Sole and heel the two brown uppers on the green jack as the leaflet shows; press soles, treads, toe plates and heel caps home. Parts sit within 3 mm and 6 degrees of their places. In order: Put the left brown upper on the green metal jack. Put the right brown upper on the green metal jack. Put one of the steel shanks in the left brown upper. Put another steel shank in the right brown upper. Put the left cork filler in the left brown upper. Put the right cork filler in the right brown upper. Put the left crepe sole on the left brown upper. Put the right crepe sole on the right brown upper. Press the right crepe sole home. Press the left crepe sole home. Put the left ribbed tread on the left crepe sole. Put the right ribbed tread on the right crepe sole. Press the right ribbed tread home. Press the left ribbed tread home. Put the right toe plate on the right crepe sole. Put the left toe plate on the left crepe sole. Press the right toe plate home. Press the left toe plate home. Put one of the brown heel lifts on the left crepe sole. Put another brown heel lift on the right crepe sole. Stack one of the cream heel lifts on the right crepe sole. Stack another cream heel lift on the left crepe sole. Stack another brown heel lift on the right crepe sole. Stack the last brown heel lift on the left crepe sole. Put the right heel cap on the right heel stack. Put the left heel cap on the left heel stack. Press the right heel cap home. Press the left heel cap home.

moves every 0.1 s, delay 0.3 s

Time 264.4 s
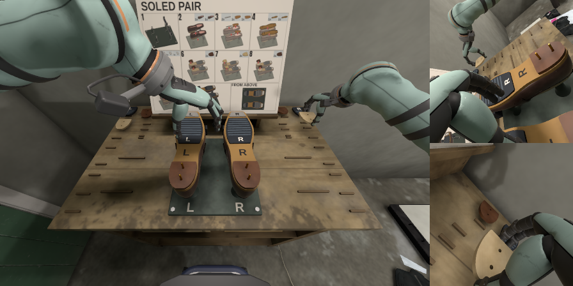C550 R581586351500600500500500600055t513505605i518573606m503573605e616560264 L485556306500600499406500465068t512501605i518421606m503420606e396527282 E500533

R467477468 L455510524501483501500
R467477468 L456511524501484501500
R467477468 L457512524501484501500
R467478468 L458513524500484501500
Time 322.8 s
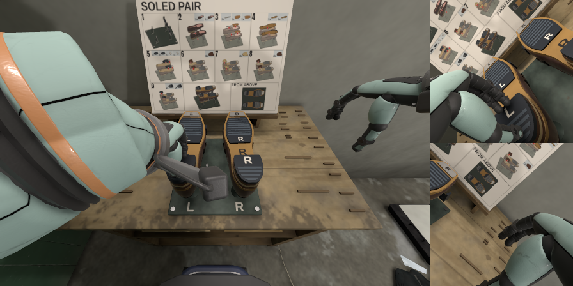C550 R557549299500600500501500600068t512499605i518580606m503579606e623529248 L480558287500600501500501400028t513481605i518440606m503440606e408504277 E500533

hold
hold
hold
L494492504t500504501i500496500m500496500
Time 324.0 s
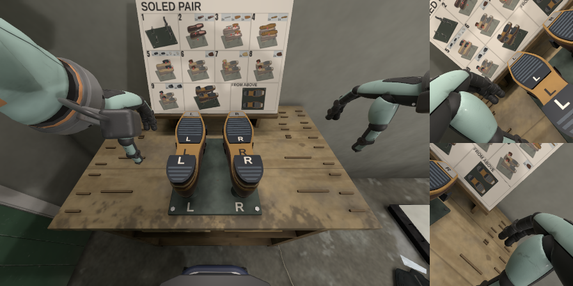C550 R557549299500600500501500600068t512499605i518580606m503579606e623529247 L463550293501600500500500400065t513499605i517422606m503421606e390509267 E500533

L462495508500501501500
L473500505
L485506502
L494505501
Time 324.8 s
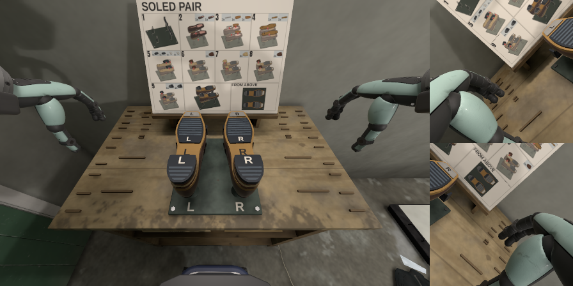C550 R557549299500600500501500600068t512499605i518580606m503579606e623529248 L437550299500600500499500400067t512501605i517421606m503420606e370520243 E500533

hold
L501498498
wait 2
L500499499
hold
Rt500502500i500498500m500498500
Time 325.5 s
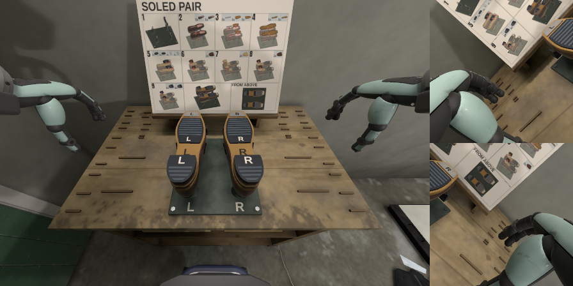C550 R557549299500600500501500600068t512499605i518580606m503579606e623529248 L437550299500600500499500400067t512501605i517421606m503420606e371520244 E500533

R496499501t500505500i500496500m500496500
R492500504
R488501507t500504500i500496500m500496500
R483502508t500504500i500496500m500495500
R479502510t500504500i500496500m500495500
R476503512t500504500i500496500m500495500
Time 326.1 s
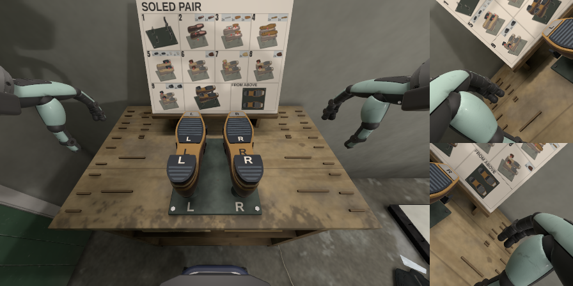C550 R555550300500600500501500600060t513503605i518576606m503576606e622529251 L437550299500600500499500400067t512501605i517421606m503420606e370520244 E500533

R474504514t500504500i500496500m500495500
R473504514501499500500t500504500i500496500m500495500
R473504514t500504500i500496500m500494500
R472504514t500504500i500496500m500494500
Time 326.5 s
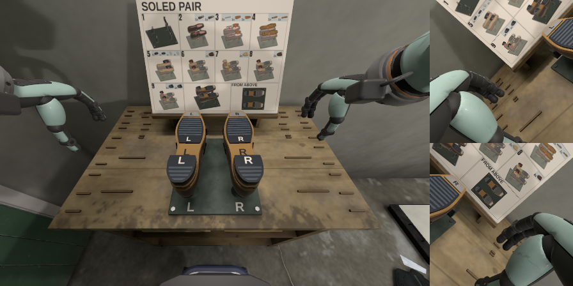C550 R545551306500600500501500600051t513507605i518571606m503570606e615530263 L437550299500600500499500400067t512501605i517421606m503420606e371520244 E500533

R472504515t500504500i500495500m500494500e474509527
R472505515500499501500t500504500i500495500m500494500
R473505514t500504500i500494500m500494500
R473504514t500504500i500494500m500494500
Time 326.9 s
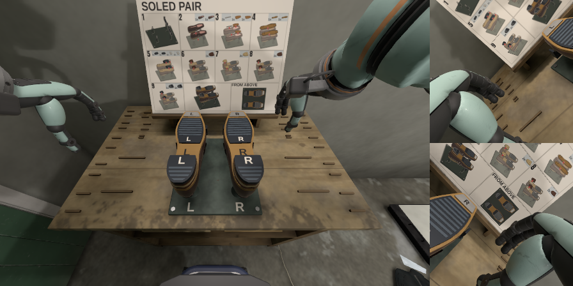C550 R533554313500600500500500600041t513511605i517567606m503563606e605531275 L437550299500600500499500400067t512501605i517421606m503420606e371520244 E500533

R473503514t500505500i500494500m500494500
R473503514t500505500i500494500m500494500
R473503515t500505500i500494500m500494500
R473503515t500505500i500494500m500494500e470512515
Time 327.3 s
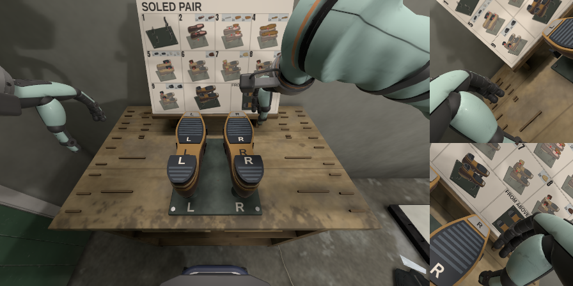C550 R521556320500600500499500600030t513516605i517560606m503556606e594534285 L437550299500600500499500400067t512501605i517421606m503420606e371520244 E500533

R474504514501499500500t500505500i500494500m500494500e472513513
R476506513t500505500i500494500m500494500
R481507510t500505500i500493500m500493500
R487509506t500506500i500493500m500495499
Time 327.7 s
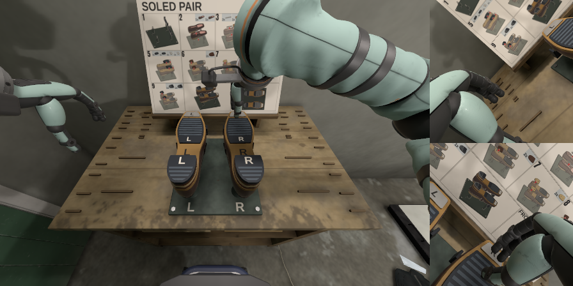C550 R509558327500600500499500600017t513521605i517553606m503549606e581536291 L437550299500600500499500400067t512501605i517421606m503420606e371520243 E500533

R493511503t500506500i500493499
R498511500t500506500
R501509499t500506500
R501509499t500506500
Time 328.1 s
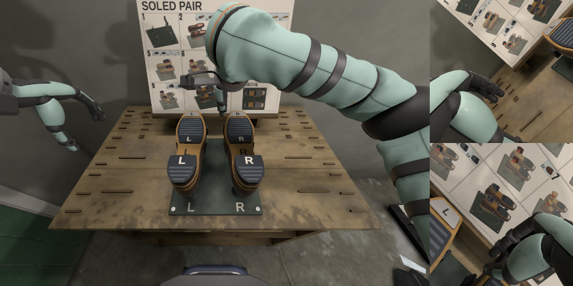C550 R501562331500600500498500600004t513527605i518546606m503542606e573539295 L437550299500600500499500400067t512501605i517421606m503420606e371520243 E500533

R501508499
R501507499t501513495i499492497m500496498
R503503499t503528485i498481491m501491495
R505500498t502521490i499485493m501494496
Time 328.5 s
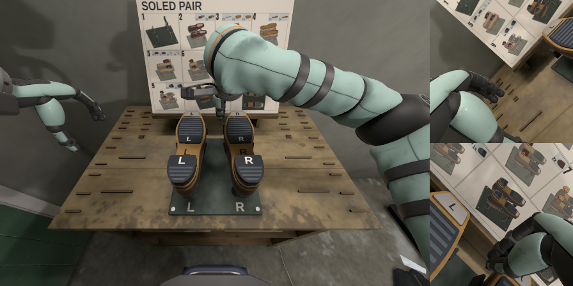C550 R500567331500600500498500600000t513533605i518542605m503542605e572542295 L437550299500600500499500400067t512501605i517421606m503420606e371520243 E500533

R506499498t502512495i499490496m500497498
R505498499t501501499i500497499m498501500
R503498499t501500499i501498499m499501501
Rt500500499m499501501
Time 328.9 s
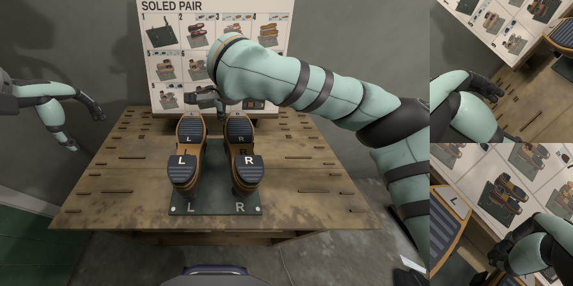C550 R502569331500600500498500600000t512538603i517542605m505540604e573544295 L437550299500600500499500400067t512501605i517421606m503420606e371520243 E500533

hold
hold
hold
Rm501500500
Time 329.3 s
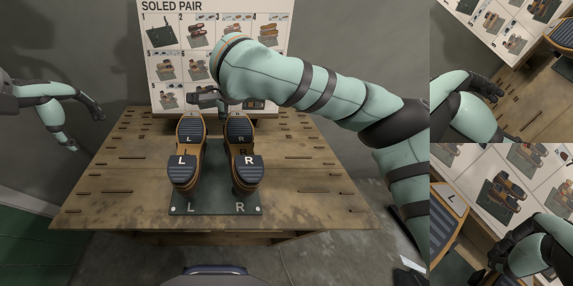C550 R502569331500600500498500600000t512535603i518542605m503541605e575544295 L437550299500600500499500400067t512501605i517421606m503420606e371520243 E500533

R502498499
R503498499m501499500
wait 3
R502499499
hold
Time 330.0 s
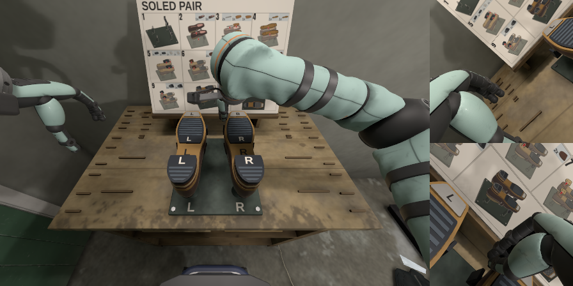C550 R503569332500600500498500600000t512534603i518542605m504541605e575544295 L437550299500600500499500400067t512501605i517421606m503420606e371520243 E500533

hold
R502498498t501503499
hold
hold
hold
hold
R502499499
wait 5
R499498499t500499500i500501500m499503500
R496497499t500485502i501516503m499517502e494505502
R497489498t500470502i501531502m499532502
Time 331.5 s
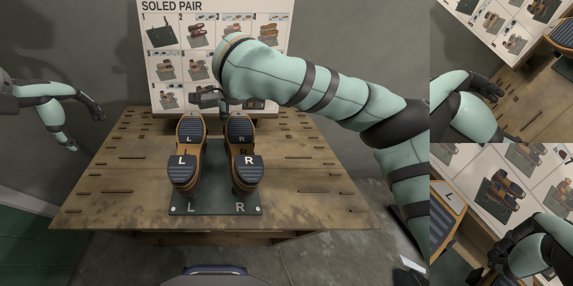C550 R503569331500600500498500600000t512535603i518542605m504541605e575544294 L437550299500600500499500400067t512501605i517421606m503420606e371520243 E500533

R500479498t500466500i500532500m500533500
R507471495t500476499i499524497m501522498
R516468490m501513498
R529474482
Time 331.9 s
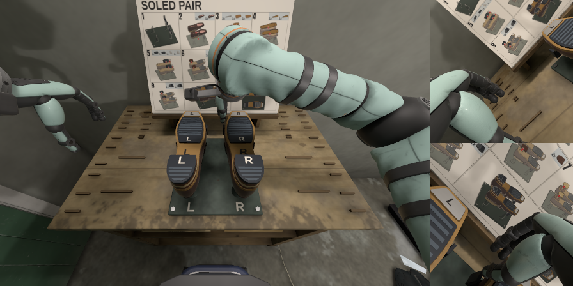C550 R502566331500600500498500600032t512517606i519562608m503561608e574544295 L437549299500600500499500400067t512501605i517421606m503420606e371520243 E500533

R541483475
R547489472500501500500e544495479
R549491472
R548491472499501500500
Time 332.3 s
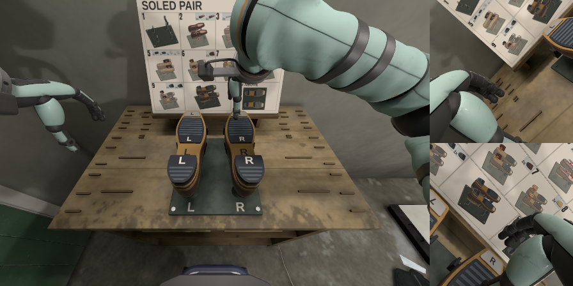C550 R511555326500600501498499600067t512500604i518579605m504579605e580534292 L437549299500600500499500400067t512501605i517421606m503420606e371520243 E500533

R547491471
R547490472e539497462
R547489472e537498458
R544490474499501499500e534497454
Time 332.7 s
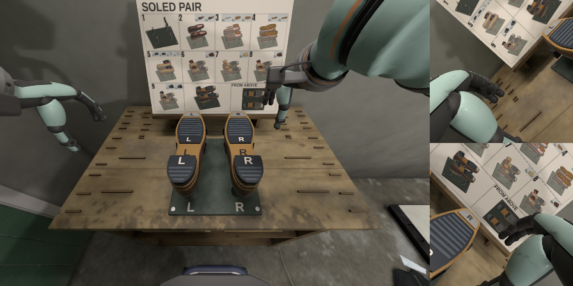C550 R531552314499600501499499600068t512499604i518579605m504580605e600532280 L437550299500600500499500400067t512501605i517421606m503420606e371520243 E500533

R540491476e528496453
R529498482
R518505489
R509504495
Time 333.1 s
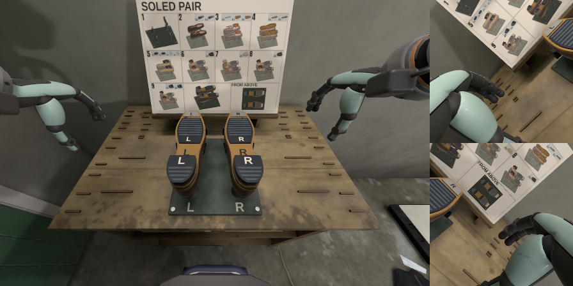C550 R551548303499600501500499600068t512499604i518579605m504580605e617530261 L437550299500600500499500400067t512501605i517421606m503420606e370520243 E500533

hold
R500499499
hold
hold
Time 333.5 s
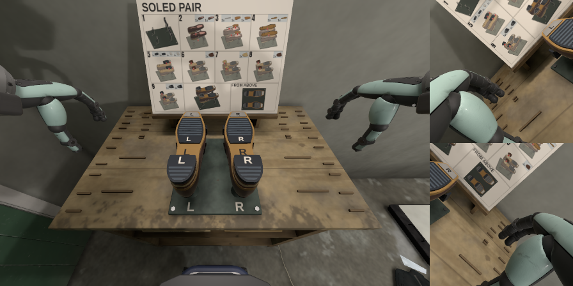C550 R557549299500600501500499600068t512499604i518579605m504580605e623529247 L437550299500600500499500400067t512501605i517421606m503420606e370520244 E500533

hold
R499499499
hold
hold
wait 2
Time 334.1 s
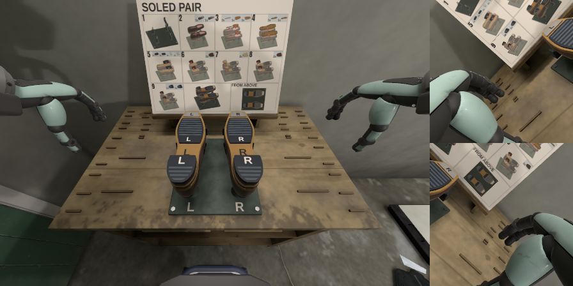C550 R557549299500600500500500600068t512499604i518579605m504580605e623529248 L437550299500600500499500400067t512501605i517421606m503420606e370520244 E500533

hold
hold
hold
hold
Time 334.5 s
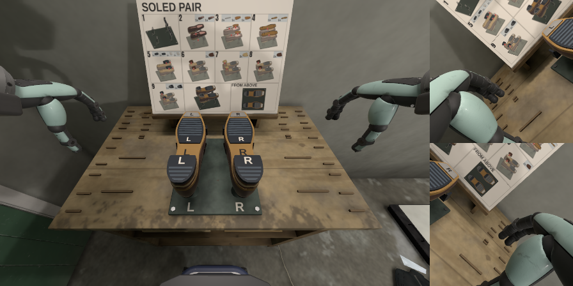C550 R557549299500600500500500600068t512499604i518579605m504580605e623529248 L437550299500600500499500400067t512501605i517421606m503420606e371520244 E500533

hold
hold
hold
hold
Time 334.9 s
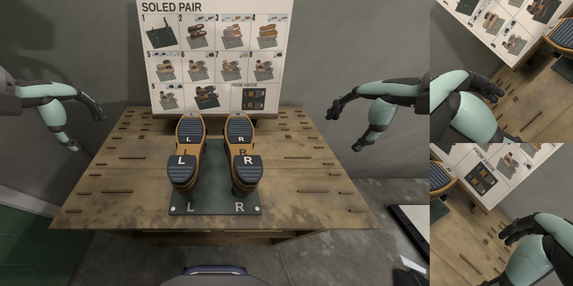C550 R557549299500600500500500600068t512499604i518579605m504580605e623529248 L437550299500600500499500400067t512501605i517421606m503420606e371520244 E500533

done
